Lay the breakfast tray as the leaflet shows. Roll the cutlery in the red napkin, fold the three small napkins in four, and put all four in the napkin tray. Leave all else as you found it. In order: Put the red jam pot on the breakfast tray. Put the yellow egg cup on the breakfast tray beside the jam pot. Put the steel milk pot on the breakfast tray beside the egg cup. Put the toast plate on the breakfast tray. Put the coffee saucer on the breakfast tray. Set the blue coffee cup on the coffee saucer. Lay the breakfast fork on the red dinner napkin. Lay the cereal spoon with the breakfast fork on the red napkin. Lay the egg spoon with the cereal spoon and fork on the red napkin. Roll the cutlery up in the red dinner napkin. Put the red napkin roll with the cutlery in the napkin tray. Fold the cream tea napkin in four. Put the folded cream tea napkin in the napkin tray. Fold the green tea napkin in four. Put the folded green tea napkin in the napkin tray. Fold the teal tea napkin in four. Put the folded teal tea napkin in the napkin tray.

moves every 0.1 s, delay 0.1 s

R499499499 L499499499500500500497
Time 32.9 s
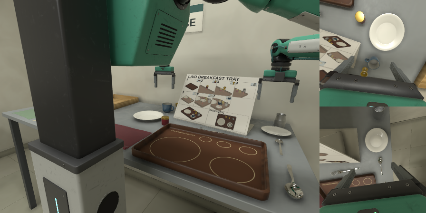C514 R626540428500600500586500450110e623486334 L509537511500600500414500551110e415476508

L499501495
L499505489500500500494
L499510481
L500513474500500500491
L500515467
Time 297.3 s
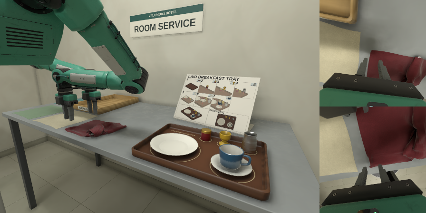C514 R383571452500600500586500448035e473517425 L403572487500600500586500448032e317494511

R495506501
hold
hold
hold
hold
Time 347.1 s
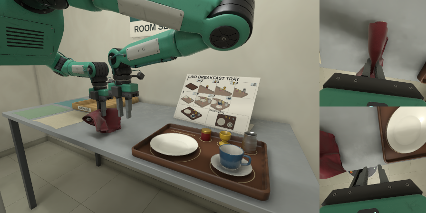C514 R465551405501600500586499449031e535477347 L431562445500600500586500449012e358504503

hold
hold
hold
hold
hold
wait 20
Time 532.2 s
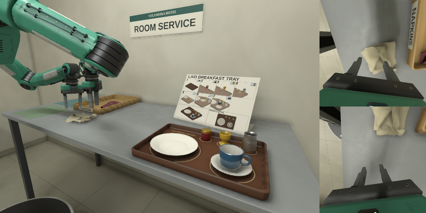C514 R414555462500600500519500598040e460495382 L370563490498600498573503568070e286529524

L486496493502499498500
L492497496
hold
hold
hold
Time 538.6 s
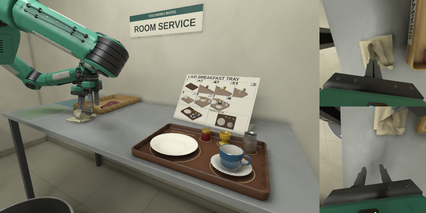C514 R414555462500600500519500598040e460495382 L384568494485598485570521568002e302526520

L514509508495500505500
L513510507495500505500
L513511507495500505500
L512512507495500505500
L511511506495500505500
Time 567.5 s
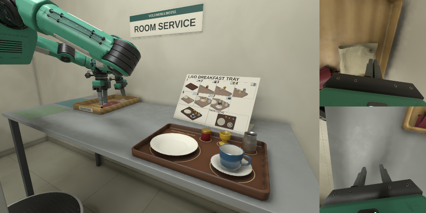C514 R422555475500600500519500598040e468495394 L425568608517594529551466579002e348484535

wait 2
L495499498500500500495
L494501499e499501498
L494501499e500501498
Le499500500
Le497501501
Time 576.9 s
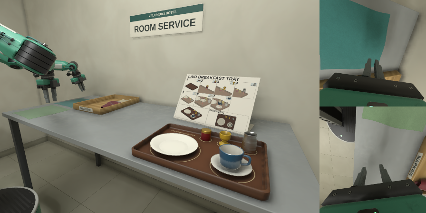C514 R344555487499600500519500598040e389495406 L337558612516595526552469580010e239496567

hold
L496498500
hold
hold
hold
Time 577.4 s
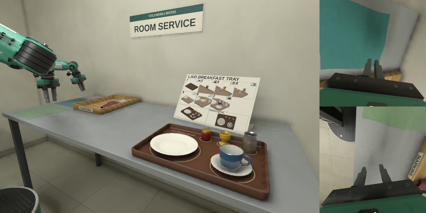C514 R343555487500600500519500598040e389495406 L336558612516595527552469580010e239496567

hold
hold
R497499501500497500500 L495499498
R495499503500493500500 L493499495499500500504
R494499505500489500500 L491499493
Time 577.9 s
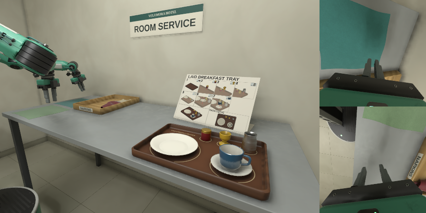C514 R343555488499600500514500599040e389496407 L335558611516595526552469580014e238497568

R493499507500486500497 L489498492499500501500
R492500509500483500500 L487498491498500501500
R490500509500481500500 L487498489498500501500
R490500509500481500500 L484498488498499501500
R490499509501481500497 L483498486498500501500
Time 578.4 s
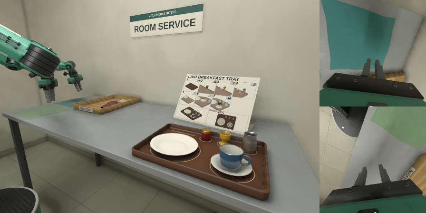C514 R339555492499600499484501599037e389498413 L330557606515596524552472581014e231499570

R491499508501481500500 L481498486497500502500
R491499509500481499500 L480498484497500502500
R491500509500482499500 L480498484497499502500
R490500509500481500497 L479498484497500501503
R490500509500481500500 L479498484497500501500
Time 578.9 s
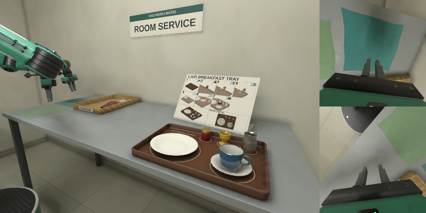C514 R335555497500600500451500587031e388501421 L320557598512597519553478582017e221502572

R490500509500481500500 L479498484497500502500
R491499509500481500500 L480498484497500502500
R491499508500481500496e501498516 L480498484497500502500
R491500509500481500500 L480498484497499502500
R491500509500481500500 L480498484497499501504
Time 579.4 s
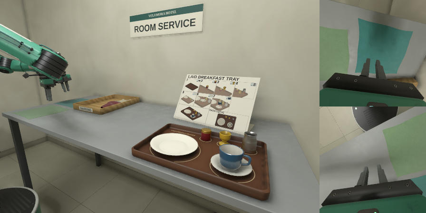C514 R330555502500600500424500565027e388501429 L309556590508599514553483583017e212505573

R490499509500481500500 L480498484497500501500
R490499508500481500500 L480498484497500502500
R491500509501481500500 L481498483497500502500
R491500509500481500497 L482499482497500501500
R492501508500482500500 L482500482498500501500
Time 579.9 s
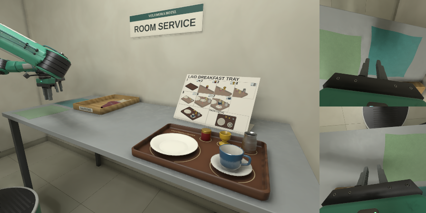C514 R326556507500600500406500534024e387501437 L299556582506599509553489584021e203507572

R492500509500481500500 L483500481498500501500
R492501508500481500500 L484501481498499501500
R492501509500481500500 L484501480
R491501509500481501500 L484502479499500501500
R491501508500481501500 L485501480498500502500
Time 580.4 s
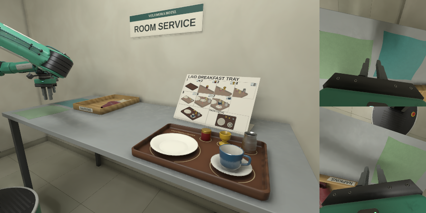C514 R322557512500600500400500497024e386501444 L290557571504600507553492585021e195509571

R492501508500481500500 L485501480
R493501508500481500500 L485501480498500501500
R492501508500481500500 L485502480
R492500509501481500500 L486502480498500501500
R492501508501482500500 L487501482
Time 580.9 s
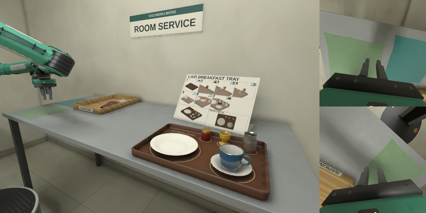C514 R318557517500600500406500465024e384500451 L283558562503600504552495585021e190512569

R492501508500481500500 L487501483499499501500
R492501508500481500500 L488501484499499501500
R492501509500481500500 L489501485
R492501508500481500500e497494516 L490500486499500501500
R492500508500482500500 L491500487498500501500e495499500
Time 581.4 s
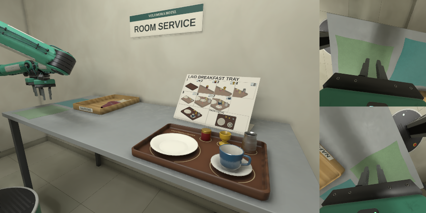C514 R314559522500600500426500433024e383498458 L277559554501600502552498586021e185514567

R493501508500483500500 L492500489
R493501507500484500500 L493501491
R494500505500486500500 L494501491
R495500504500489500500 L495500493
R497500503500492500500 L496499494499500500500
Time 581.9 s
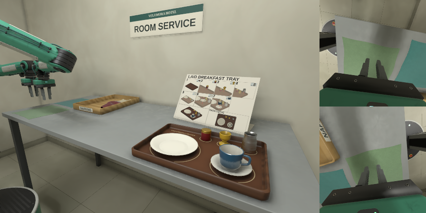C514 R311559525500600500444500417024e381497464 L274559550501600501552499586021e183514566

R498500502500494500500 L497499495
L498499496
hold
R499499499 L499500499
hold
hold
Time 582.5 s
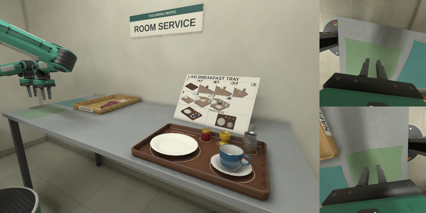C514 R311559526500600500448500414024e381496465 L273559549501600500552500586021e182514566

hold
R500499499 L500499499
L501499499
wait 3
R500507498 L500507499
R500515498 L500515499500500500503
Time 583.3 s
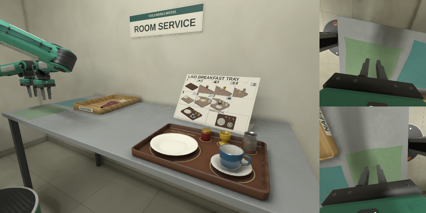C514 R311560526500600500448500414024e381497465 L273560549501600500552500586021e182515566

R500524497501501500500 L500524499500501501500
R499528497 L500529500
R499531496 L501531500
R499527497500500500503 L500528500
R499523497 L500523500
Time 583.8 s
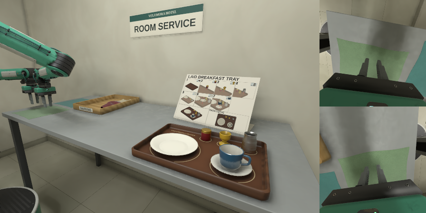C514 R311576525500600500448500415024e378503462 L274576549499600500552501585024e182519562

R499518498 L500518500501501500503
R500513498501501500500 L500513499
R500509499 L500509499
R500507499 L500507499
R500507499 L500506499
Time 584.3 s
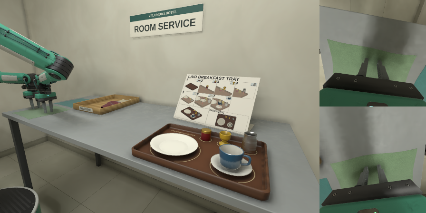C514 R311582524500600501447501415027e377506461 L274582549499600500553500585027e182521560

L499504499
hold
R499500499500500500497 L499501499500500500497
hold
hold
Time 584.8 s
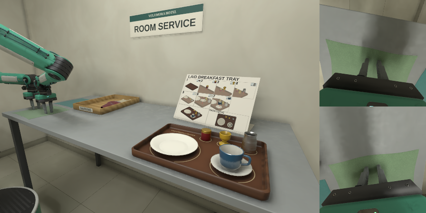C514 R311583524500600501447500415024e376506461 L274583549500600501553500585024e182521560

R500500500
hold
hold
hold
R500500499500500500497 L499501499500500500497
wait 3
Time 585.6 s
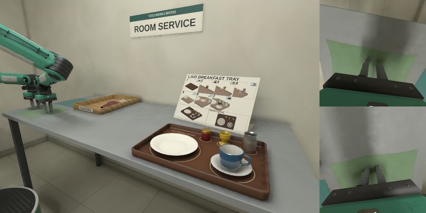C514 R311583524500600500447500415021e376506461 L274583549500600501553500585021e182521560

R500500500500500500496 L499501500500500500495
hold
hold
R500501499
R500501499500500500496 L499501499500500501496
hold
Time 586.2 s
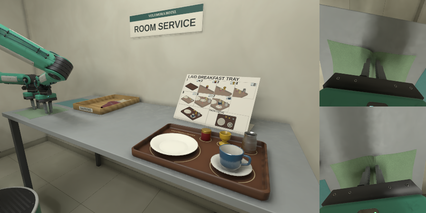C514 R311583524500600500447500415013e376506461 L274583549500600500553500585012e182521560

hold
hold
R499501499500500500496 L499501499500500500497
L499501499500500500505
L499501499500500500509
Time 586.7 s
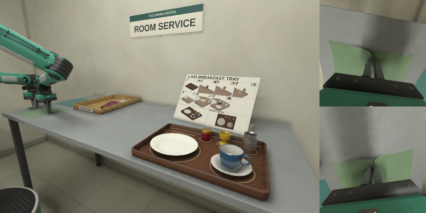C514 R311583524500600500447500415008e376506461 L274583549500600501553500585008e182521560

hold
R500501499500500500497 L499501499500500500497
hold
R500501499500500500505
L499502499500500500505
R500501499500500500495 L499502499500500500495
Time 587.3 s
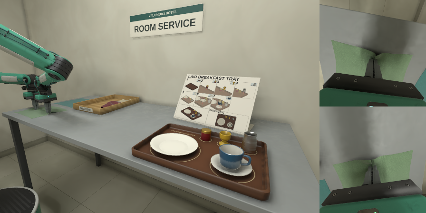C514 R311583524500600500447500415004e376506461 L274583549500600501553500585002e182521560

hold
hold
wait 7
R500495499 L499495500
R500488499 L499489500
R500483500 L500484500e502494507
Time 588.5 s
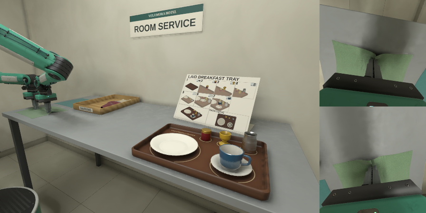C514 R311582524499600500447500415002e377505461 L274582549500600501553500585001e182521560

R500483499 L500483499
R499483500 L499482500
R500483501 L499483500
R500480501 L500481501
R500478502 L500479502
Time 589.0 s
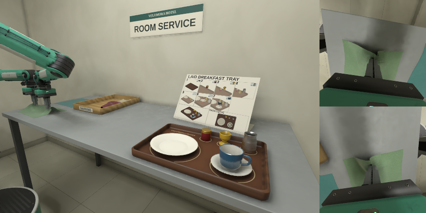C514 R311572525499600500447500415002e379502462 L274572550500600500553500585001e182518563

R501476504 L501476503
R501475504 L501475504
R502475504 L501475504
R502475505 L501475505
R502477508 L502477507
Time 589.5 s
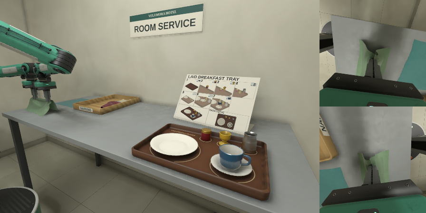C514 R312560527500600500447500415002e381496465 L275561552500600501553500585001e183514567

R503480511501500499500 L504479510
R505482514503500498500 L505481514502500499500
R506483516504500498500 L506483516503500498500
R506485518504500498500 L506486518504500498500
R507487520504500498500 L507488520504500498500
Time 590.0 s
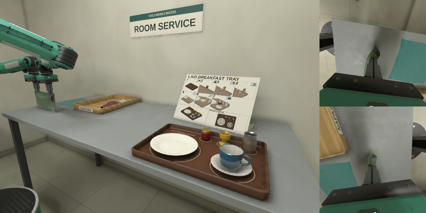C514 R314551534502600504447505415002e382492469 L278551559502600503553496585001e186510570

R508490521504500498500 L508490521505500498500e503489508
R509493522504500498500 L508492522505500497500
R509495521505500497500 L508495521505500497500
R509496521505500497500 L508497521504500497500
R509497521505500497500 L509498521505500497500
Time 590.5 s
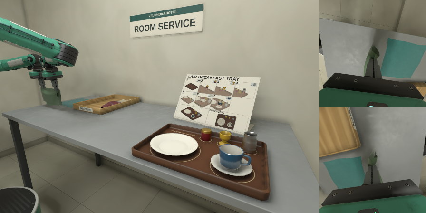C514 R320547547507599512447514416002e381489473 L283547571507599511553487584001e187506573

R509499521505500497500 L509498521505500497500
R508499518504500497500 L508499518505500498500
R506499513503500498500 L506499514504500498500
R503499507 L503499507
hold
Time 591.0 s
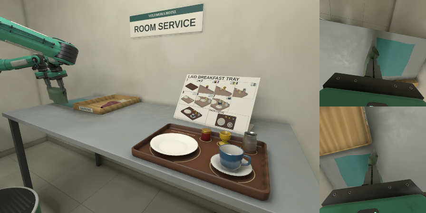C514 R323547556510598518448520417002e379488475 L286547580510598518552479583001e188505574

L499499499
hold
R500499499
hold
hold
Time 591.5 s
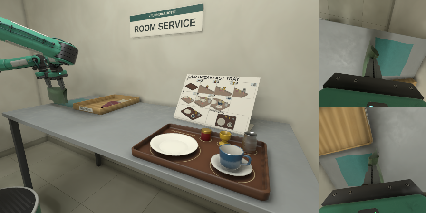C514 R323547556510598518448521417002e379488475 L286547580511598518552479583001e188505574

hold
hold
hold
hold
hold
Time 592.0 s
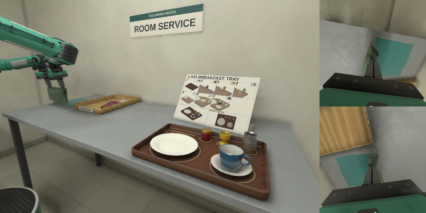C514 R323546556510598518448521417002e379488475 L286547580511598518552479583001e188505574

hold
hold
hold
hold
hold
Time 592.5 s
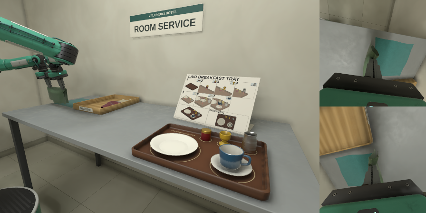C514 R323546556510598518448521417002e379488475 L286547580511598518552479583001e188505574

hold
hold
hold
R500505499501500499500 L500505499
R500512499502500499500 L500512499501500499500
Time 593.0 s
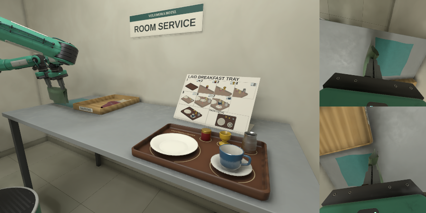C514 R323547556511598518448521417002e379488475 L286548580511598518552479583001e188505574

R499515498502500499500 L498515498502500499500
R498513495502500499500 L497513495502500499500
R495512491502500499500 L495511491502500499500
R494511488502500498500 L493511488502500499500
R493511487502500498500 L493511487503500499500
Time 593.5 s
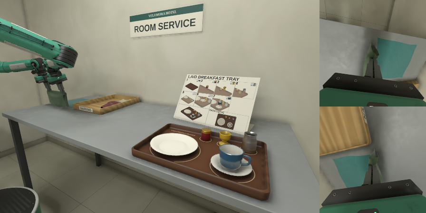C514 R322554553512597522449525418002e379492473 L285555577512597521552476582001e185508571

R493511487502500499500 L493511487503500499500
R493511487502500499500 L493510487502500499500
R493511487502500499500 L493510488502500498500
R492511487502500499500 L492511488
R493511487502500499500 L492511487502500499500
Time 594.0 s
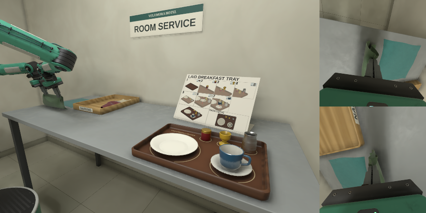C514 R317561546514596525449529419002e378496470 L280562570515596525551471581001e180512568

R493511487502500498500 L493511487
R493511487502500498500 L493511487502500499500e494503496
R493511487502500499500 L493511487502500499500
R493511487502500499500 L493511488502500499500
R493512487 L493511488502500499500
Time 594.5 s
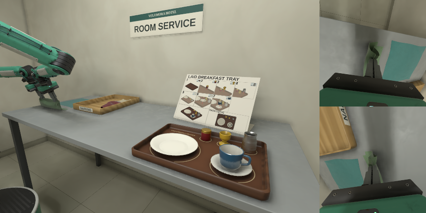C514 R314567540516595528450533420002e377501467 L277567565516595528551468580001e177514565

R493511488502500499500 L493511488502500499500
R493512488502500499500 L493511487502500499500
R493512487502500499500 L493512487502500499500
R494511488502500499500 L493512488502500499500
R493511488502500498500 L493511488502500499500
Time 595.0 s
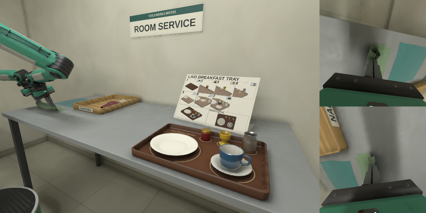C514 R311573534518593531450536421002e376505464 L274574559518593531550464579001e173518561

R493511488 L493510488
R494509489 L494508489501500499500
R495508489 L494508490
R495507490 L494508490e497502498
R494507490e499503499 L494507491e498501498
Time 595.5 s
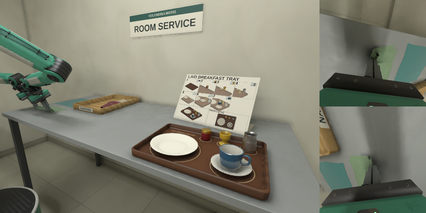C514 R307578529519593532451537422002e374509462 L270579553519593532549463578001e170520558

R495507491 L495506491e498502497
R497504494 L496503494
hold
hold
hold
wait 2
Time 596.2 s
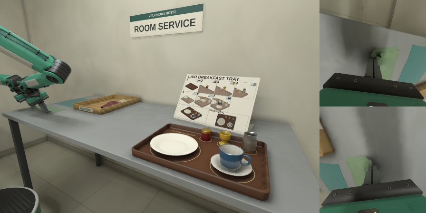C514 R306581527519593532451537421002e373510462 L269581551519593532550463578001e169520557

R501499500
L500500499
hold
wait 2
R500499499500500500512 L500499499500500500512
hold
